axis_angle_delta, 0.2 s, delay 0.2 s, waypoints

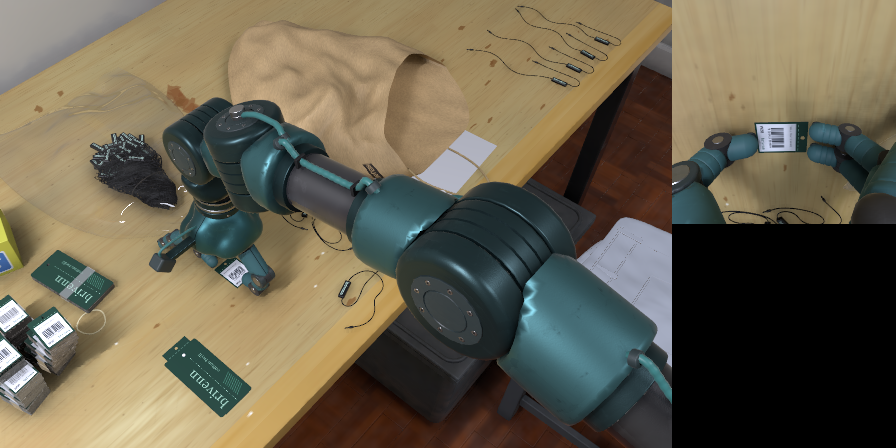R 590 549 0, 0 0 -100, 70 71 0, 42, tips 0 -32 128, 35 102 129, 12 28 129, -12 28 129, -35 103 129. Camera 29 446 799, 62 -4 -78, -6 -100 0

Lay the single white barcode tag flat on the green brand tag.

position: -0.1 -0.1 -0.8; rotation: -0.58 0.82 0.00 0.6; gripper: 3.3; thumb: 0.0 0.5 0.1; index: 0.0 0.0 0.0; middle: 0.0 -0.4 0.1; ring: 0.0 -0.4 0.1; little: 0.0 -0.1 0.0
